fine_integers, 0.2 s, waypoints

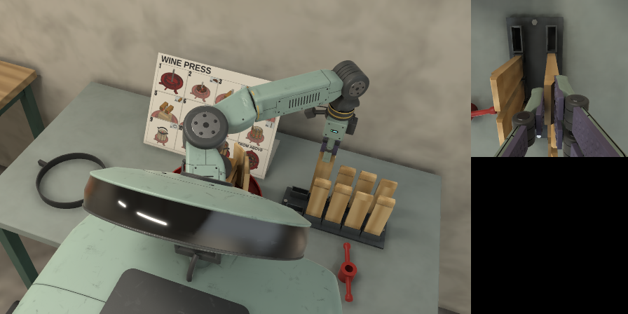R 768 -127 212, -1 0 -100, 100 -2 -1, 8. Base. Camera -132 -113 1068, 67 18 -72, 32 -95 6
76804,-12737,21165,-22414,-21955,56,806,0,0,0

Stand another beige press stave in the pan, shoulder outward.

76494,-8078,23665,-22980,-21360,55,25,-19,5,1
